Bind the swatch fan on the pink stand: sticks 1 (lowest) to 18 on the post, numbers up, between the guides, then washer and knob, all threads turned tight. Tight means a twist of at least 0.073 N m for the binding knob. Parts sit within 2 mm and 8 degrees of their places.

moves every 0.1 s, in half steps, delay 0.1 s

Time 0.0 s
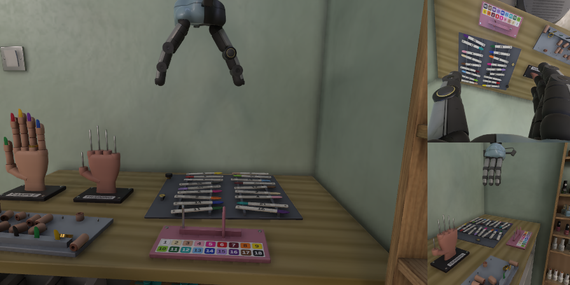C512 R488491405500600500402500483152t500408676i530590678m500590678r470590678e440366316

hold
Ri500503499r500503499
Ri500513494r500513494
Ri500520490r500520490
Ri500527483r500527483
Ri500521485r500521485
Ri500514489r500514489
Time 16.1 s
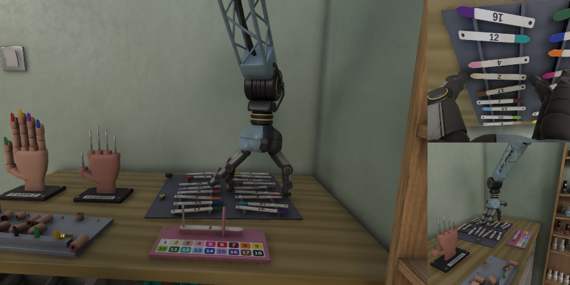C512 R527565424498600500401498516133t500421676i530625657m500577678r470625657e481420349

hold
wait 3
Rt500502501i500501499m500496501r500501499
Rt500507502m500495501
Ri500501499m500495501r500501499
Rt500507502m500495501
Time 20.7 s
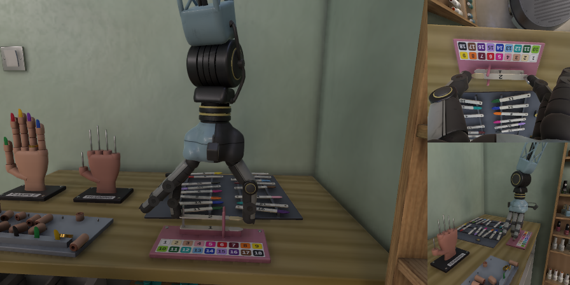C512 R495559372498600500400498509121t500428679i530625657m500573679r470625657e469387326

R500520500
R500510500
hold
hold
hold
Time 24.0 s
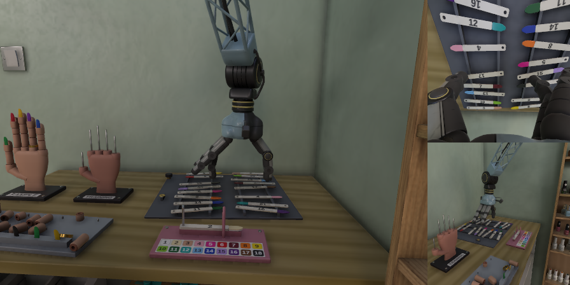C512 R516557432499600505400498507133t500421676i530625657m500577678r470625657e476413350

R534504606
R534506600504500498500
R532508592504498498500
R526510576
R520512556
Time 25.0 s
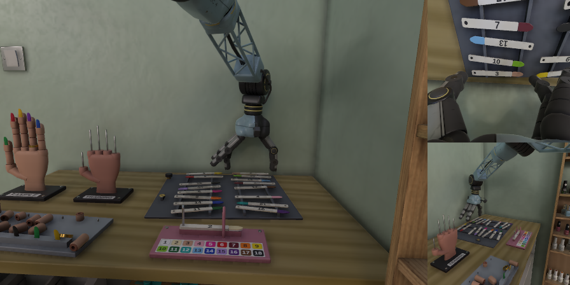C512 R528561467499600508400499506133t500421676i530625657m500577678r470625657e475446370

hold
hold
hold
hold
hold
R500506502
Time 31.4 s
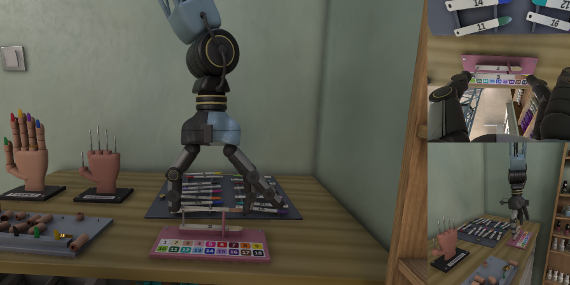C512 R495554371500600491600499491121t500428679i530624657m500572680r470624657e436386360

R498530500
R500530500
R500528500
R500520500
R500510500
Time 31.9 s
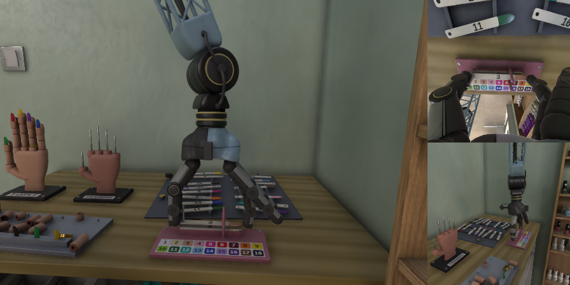C512 R495561371500600490600499491121t500428679i530624657m500572680r470624657e440391363

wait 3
Rt500503501i500501499m500496501r500501499
Rt500501500m500499500
Rt500499500i500501500m500501500r500501500
hold
Rt500499500m500501500
Rt500499500i500501499m500501500r500501499
Rt500497500m500503500
hold
Rt500495499m500503500
Rt500495498m500502499
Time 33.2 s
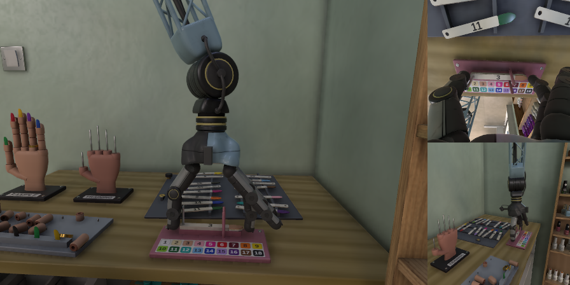C512 R495563371500600491600499491129t500424679i530622659m500577680r470622659e441392363

Rm500502499
Rt500497498
Ri500503497r500503497
Rt500498499
hold
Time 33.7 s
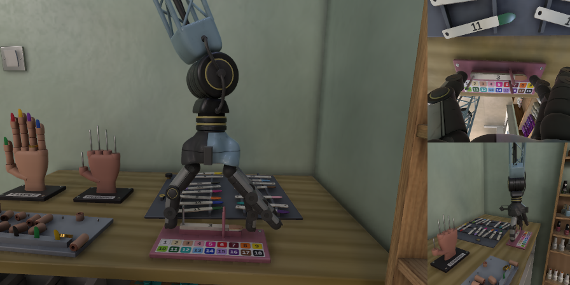C512 R495563371500600491600499491137t500419676i530622659m500579679r470622659e441392363

R502496502t500502499i500502498m500499499r500502498
R508482512t500502500m500498500
R518470528t500500499m500501500
R536470552502498500500t500500501i500503497m500499500
R554480572504496500500t500503501i500502498m500493501r500502498
R564490586506494500500t500507502i500497502m500489502r500497502
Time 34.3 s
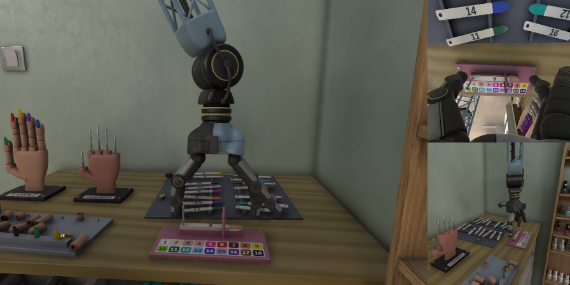C512 R500557379501600492600499492135t500420676i530621660m500578678r470621660e440392364

R566494592508494500500t500500499i500505496m500501500r500505496
R566498592508494500500t500498499i500505496m500505499r500503497
R568504590508496498500i500509492r500503497
R564508586508496498500i500504496r500505496
R554510578506496500500r500507494
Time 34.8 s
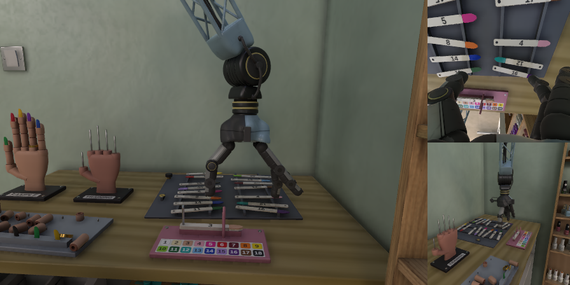C512 R516557400500600496600499497132t500421676i530623659m500576679r470618663e446401369

R544512562
R532516544504498498500
R518516526
R508512512
R502508504
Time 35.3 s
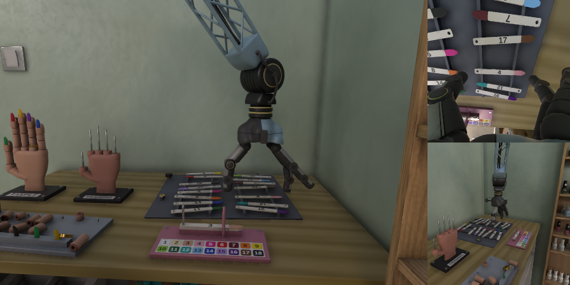C512 R526560415501600499600499499133t500421676i530624657m500577678r470625657e451412373

R500504500
hold
hold
hold
R500508498
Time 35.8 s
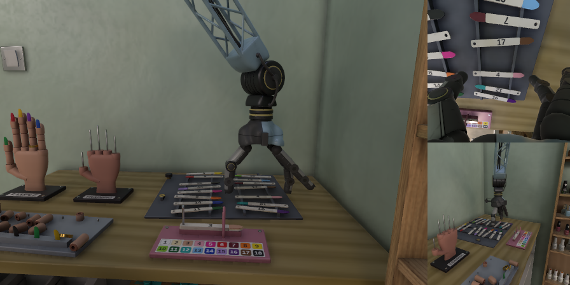C512 R527561415501600500600499499133t500421676i530624657m500577678r470625657e452413373

R502516496500502500500
R502520496
R502518498
R500514500
R500510500
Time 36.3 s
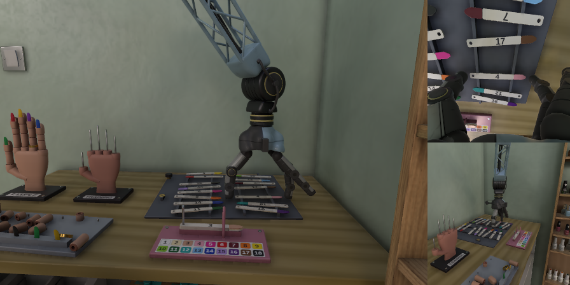C512 R527565415501600500600499498133t500421676i530624657m500577678r470625657e453415374

hold
hold
hold
Rt500507502i500501499m500495501r500501499
hold
Rm500495501
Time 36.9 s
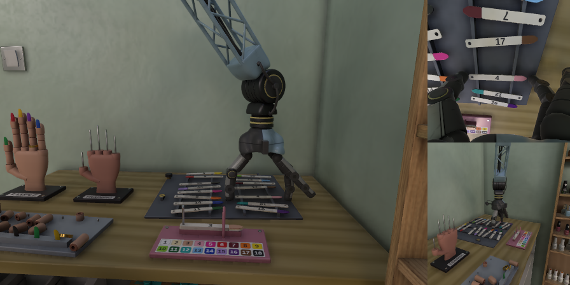C512 R527566415501600500600499498128t500423677i530625656m500575679r470625657e453416374

Rt500507502m500495501
Rm500495501
Rt500507502
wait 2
Rt500506501
hold
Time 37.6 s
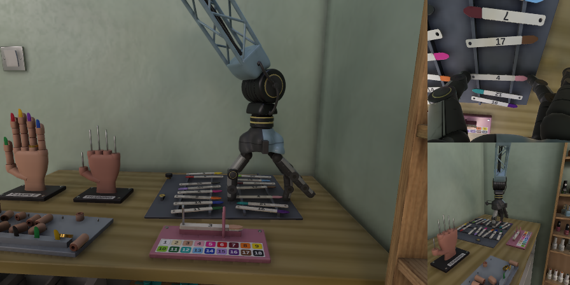C512 R527566415501600500600499498122t500427679i530625656m500573679r470625657e453416374

hold
R498482496
R492464490
R480444474
R466438458
R454442440500502500500
R446452428500504500500
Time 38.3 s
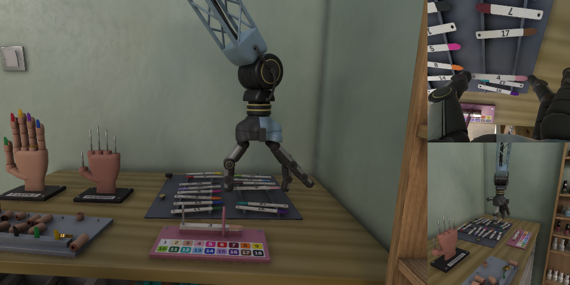C512 R523556410501600500600499498122t500428679i530625656m500573679r470625657e449406370

R440464420
R440472418498504500500
R438482416498504502500
R438488416498506502500
R442494418
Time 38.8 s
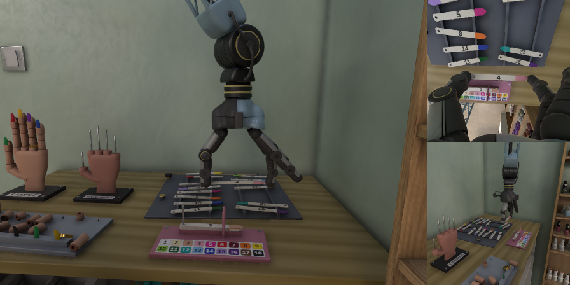C512 R508547390502600501600498495122t500428679i530625656m500573679r470625657e441388359

R446500428
R456508442498502502500
R466512456
R480512474
R490512488500500500500
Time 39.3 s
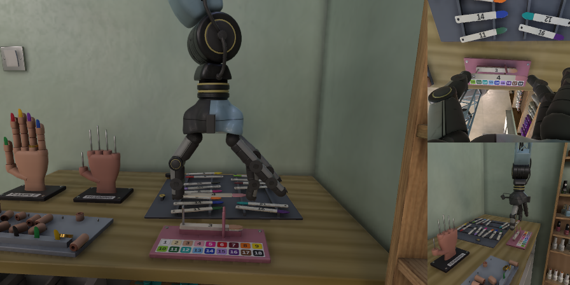C512 R495548373501600500600499492122t500428679i530625656m500573679r470625657e438380351

R498508496
R500504498
hold
R500500500
hold
hold
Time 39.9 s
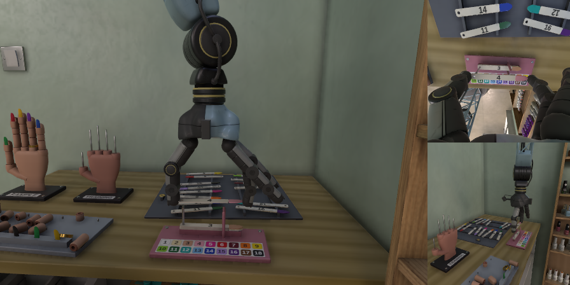C512 R494550371501600500600499492122t500428679i530625656m500573679r470625657e439380351

R500502500
R502504500500502500500
R502508500
R502510500
R500514500
R500514500
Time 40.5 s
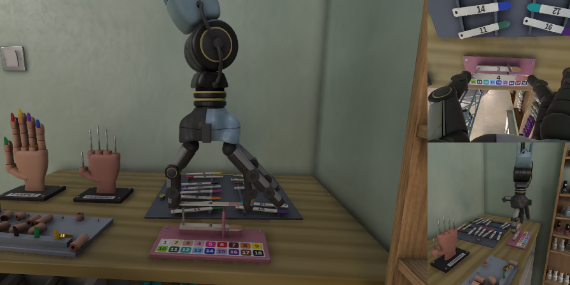C512 R495551371501600500600499491122t500428679i530625656m500573679r470625657e440381351

R498520500
R498524500
R500528500
R500528500
R500528500
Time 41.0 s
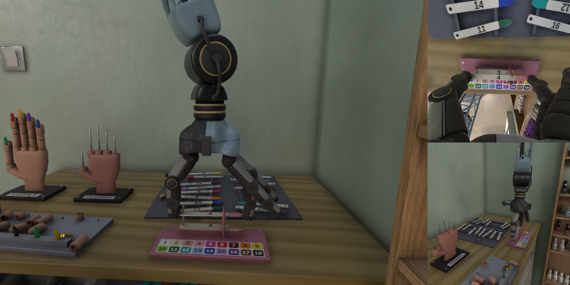C512 R494557371501600500600499491122t500428679i530625656m500573679r470625657e443384353

R500526502
R500518502
R500510500
hold
hold
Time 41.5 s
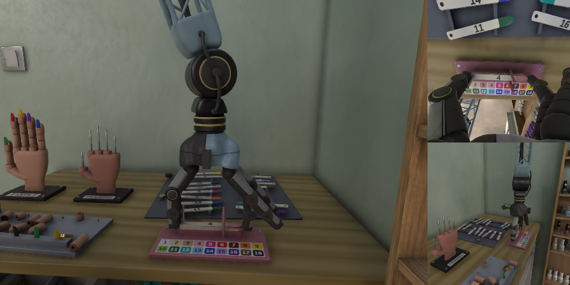C512 R494562371501600500600499491122t500428679i530625656m500573679r470625657e447388355

hold
Rt500502500m500497500r500501499
Rt500501500m500500501r500501500
Rt500499500m500501500
Rt500499500
Rt500498500m500501500r500501499
Rt500498500
Rt500496500m500503500
Rt500494499m500503500
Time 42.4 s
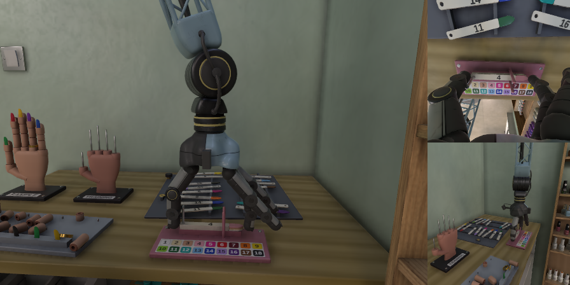C512 R494562371501600500600499491127t500426679i530625656m500576679r470622659e447388355

Rt500494498i500500501m500502499
Rt500495498m500501499
Rm500501499r500503497
hold
Rt500498499m500501500
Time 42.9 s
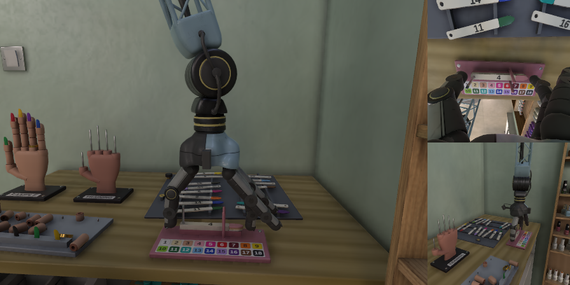C512 R494562371501600500600499491137t500419676i530624658m500580678r470622659e447388355

hold
Rr500504496
R498492506t500501500i500501499m500498500r500503497
R498478518t500505501i500499501m500493502r500501499
R494470542500498500500t500502500i500501499m500499500r500503497
R488474572500494500500m500499500r500503497
R484484596500490500500t500503501i500499500m500495501r500501499
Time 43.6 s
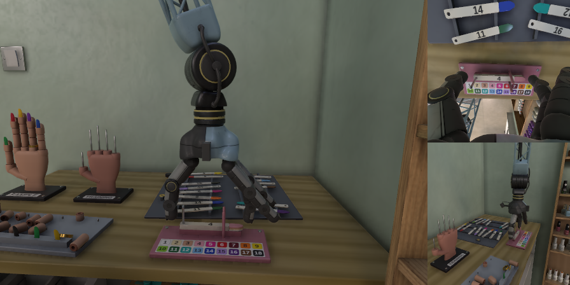C512 R494559375501600500600499491132t500421676i530623659m500576679r470621660e443386356

R484490610498486500500t500499500i500502498m500500499r500504497
R484496614498486500500t500503501i500501499m500495501r500503497
R484500616500486500500t500499499m500503499r500504496
R484506610502486500500i500505496
R484508604502486500500
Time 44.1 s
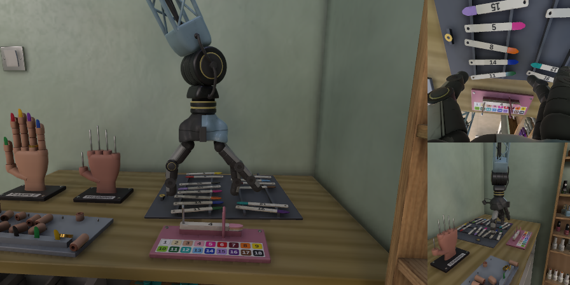C512 R490556403501600499600499502128t500422677i530621661m500574679r470623658e433392368

R486512588500490500500i500503497
R490514570500494500500i500501499
R494516546
R498516524
R498512510502500500500
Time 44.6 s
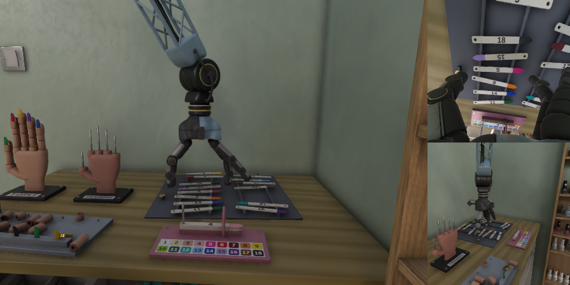C512 R487559424501600499599499510132t500421676i530625657m500577678r470624657e429401378

hold
hold
hold
R502508500502500498500
R502518500
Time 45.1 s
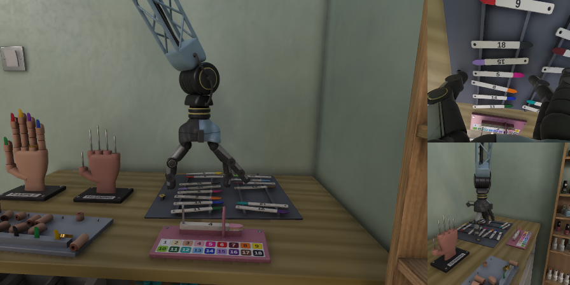C512 R487561425501600500599499510132t500421676i530625657m500577678r470624657e429402379

R500524498
R500522500
R500516500
R500510500
hold
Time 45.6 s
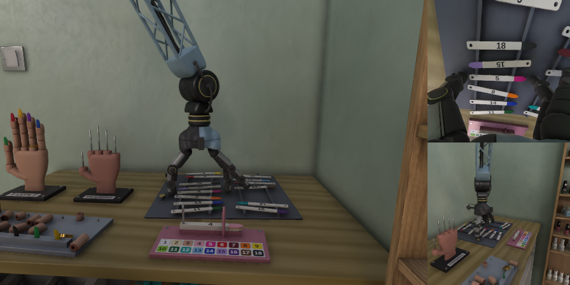C512 R487566425502600500599498510132t500421676i530625657m500577678r470625657e431405380

R500502500500500498500
hold
hold
Rt500501500i500502498m500496500r500501499
Rt500502500m500495501
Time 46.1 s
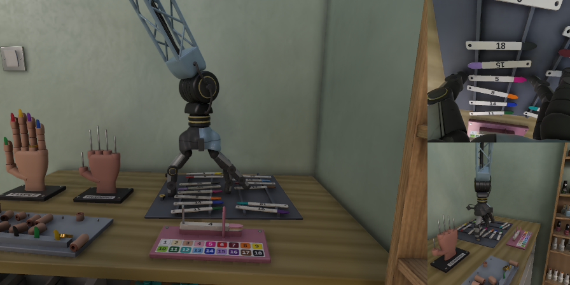C512 R487566425502600500599498510133t500420676i530625657m500577678r470625657e431405380

Rt500507502m500495501
Rm500495501
Rt500506502
R500502500t500504501m500498500
hold
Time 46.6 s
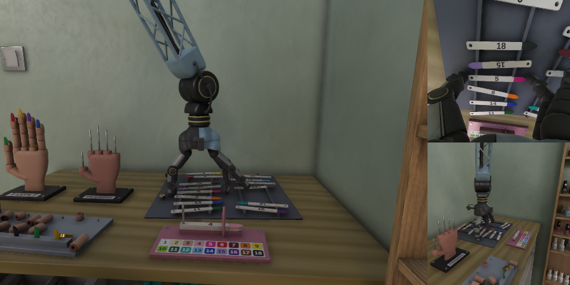C512 R487566425502600500599498511125t500422676i530627655m500571679r470625656e431405380

Rt500503501m500501500
Rt500502500
hold
hold
R500500500
R500498500
hold
Rt500503501
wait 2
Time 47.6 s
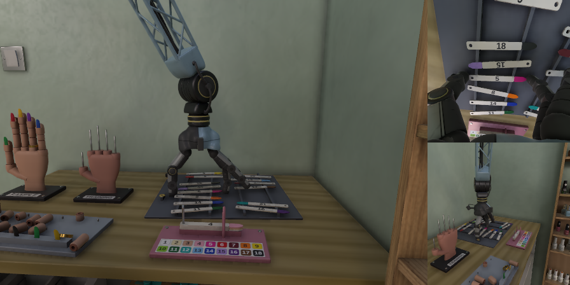C512 R487566425502600500599498510125t500424676i530627655m500572679r470625656e430405380

Rt500503501
Rt500499499m500495501
Rt500503501
Rt500507502
Rt500507502m500495501
hold
Rm500494501
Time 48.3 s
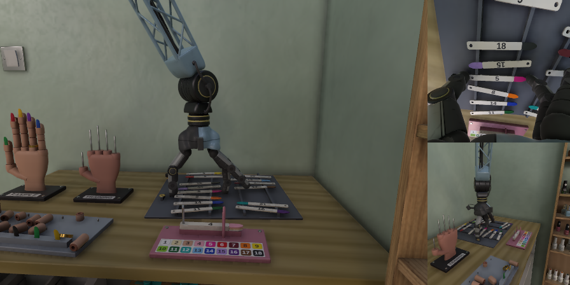C512 R487566425502600500599498510122t500425677i530627655m500571679r470625656e430405380

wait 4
R500482496
R502462488
R504444468500502500500
R508440446500504500500
R512444426500506500500
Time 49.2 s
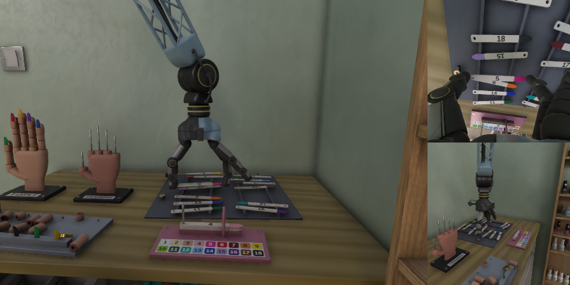C512 R488556419502600501600498509122t500426678i530627655m500571679r470625656e429396374

R514454410500508500500
R514466402498510500500
R514474400498512500500
R514482400498512500500
R516488398498512502500
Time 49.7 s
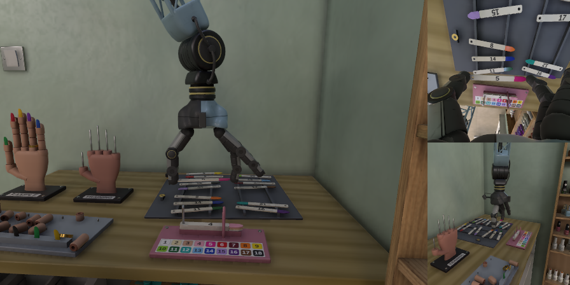C512 R491548397503600501600497501122t500426678i530627655m500571679r470625656e430386363

R516496404500512502500
R514500412500510500500
R510506428
R506510448498502500500
R504514468
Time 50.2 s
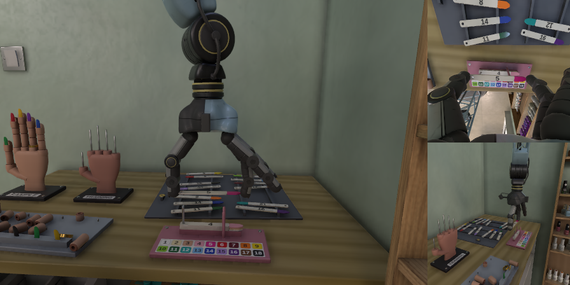C512 R494547375503600501600497493122t500426678i530627655m500571679r470625656e436379352

R502514484
hold
hold
R500500500
hold
hold
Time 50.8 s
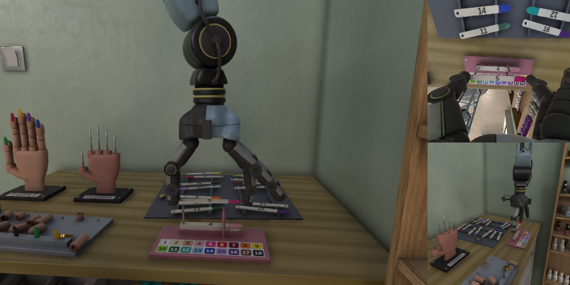C512 R495550372502600500600498493122t500426678i530627655m500571679r470625656e438380352

hold
R500502500500502500500
R502504500
R502508500500502500500
R500512500
R498514500
R500514500
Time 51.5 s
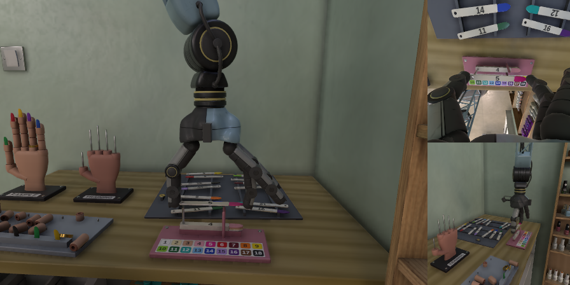C512 R495551372502600500600498492122t500426678i530627655m500571679r470625656e439381352

R500518500
R500522500
R500526500
R500526500
R500526500
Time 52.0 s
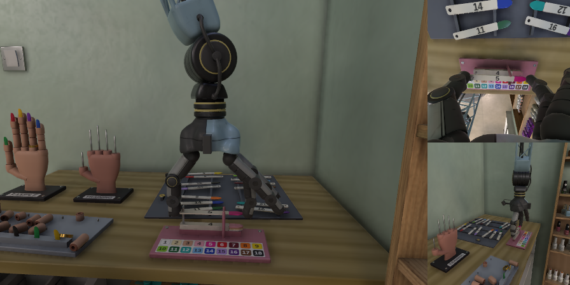C512 R495557372502600500600498492122t500426678i530627655m500571679r470625656e442385354

R500524500
R500518500
R500510500
hold
hold
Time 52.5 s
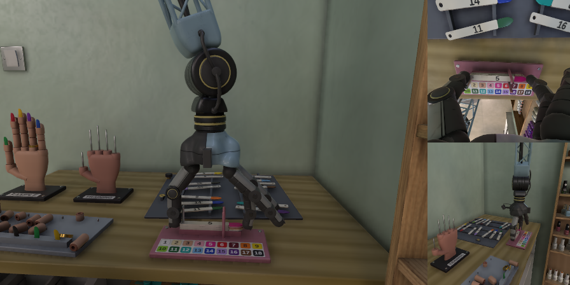C512 R495562372502600500600498492122t500426678i530627655m500571679r470625656e446388356

Rt500504501m500495501
Rt500501500m500498500
Rt500499500m500501500
hold
Rt500499500m500501500
Rt500499500m500501500
Rt500497500m500503500
Rt500494500i500499501m500505500
Rt500495499m500505499r500500501
Rt500496499
Ri500499501m500502499
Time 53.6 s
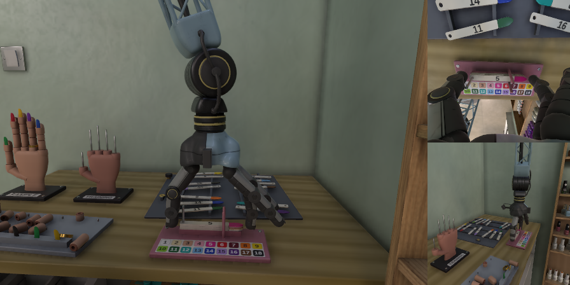C512 R495562372502600500600498492135t500420677i530626656m500578679r470626655e446388356

Rm500502500
hold
Rm500501500
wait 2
R498486512t500503500m500497500r500501499
R498474530i500499501m500497501
R496472560t500506501i500494505m500492502r500497502
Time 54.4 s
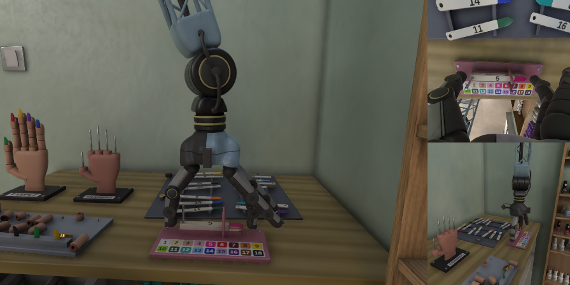C512 R495561372502600500600498492137t500418676i530625657m500579678r470623658e445388356

R492482582502498500500t500500499i500499500m500499499r500502498
R492488600502496500500t500501500i500499500m500498500r500502498
R492492606504496500500t500498499i500503497m500503499r500505495
R492494610504496500500r500505496
R492498610504494500500i500502499r500503497
